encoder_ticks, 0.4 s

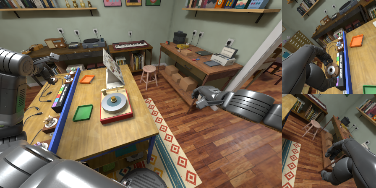R joints 89 52 -84 128 44 -68 64, 464 -128 226, 30 6 -95, 90 32 30, 36, tips 15 21 124, 24 72 125, 6 73 125, -10 40 66, -21 39 60. L joints -4 61 52 124 32 -107 37, 292 602 306, 19 25 -95, -54 -78 -31, 38, tips 15 -20 124, 24 -73 125, 6 -73 125, -10 -43 56, -22 -42 51. Torso joints 327. Base. Camera 67 22 578, 69 26 -68, 34 -94 -1
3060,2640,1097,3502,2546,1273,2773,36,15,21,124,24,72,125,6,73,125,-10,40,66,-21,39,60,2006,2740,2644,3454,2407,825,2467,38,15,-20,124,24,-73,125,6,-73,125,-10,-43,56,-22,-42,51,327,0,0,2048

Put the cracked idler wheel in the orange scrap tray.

3060,2641,1097,3500,2547,1274,2771,36,15,21,124,24,72,125,6,73,125,-10,40,66,-21,39,59,2007,2742,2641,3454,2407,826,2468,23,16,-33,122,23,-67,124,6,-67,123,-11,-43,56,-21,-41,52,327,-10,25,1931
